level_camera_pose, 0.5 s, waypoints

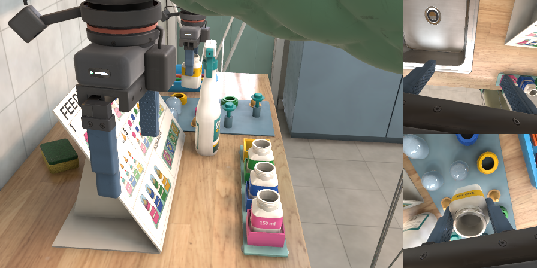R -18 381 1090, -1 100 1, 18 0 98, 51. L -68 223 369, 0 100 0, 20 0 98, 110. Base. Camera 1430, 1 48 88, 100 -2 0
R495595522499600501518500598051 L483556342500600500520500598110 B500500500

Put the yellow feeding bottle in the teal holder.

R527592503499600500511500599043
